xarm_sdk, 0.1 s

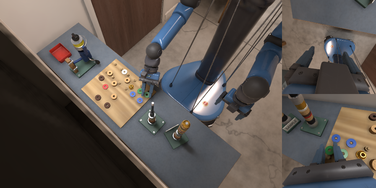R 504 -98 41, 59 33 -74, 50 -87 0, 29. L 338 240 125, 0 0 -100, 0 -100 0, 94. Base. Camera 759 162 892, -25 -30 -92, -70 72 -5
right.set_servo_cartesian([504.1, -97.9, 40.7, 180.0, -42.5, 29.7])
right.set_gripper_position(262)
left.set_servo_cartesian([337.9, 239.9, 125.4, -180.0, 0.0, 0.0])
left.set_gripper_position(850)
base.move(0.0, 0.0, 0.0)

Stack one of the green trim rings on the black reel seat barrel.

right.set_servo_cartesian([505.3, -95.1, 65.4, 180.2, -43.2, 30.1])
right.set_gripper_position(242)
base.move(0.1, 0.2, 0.0)
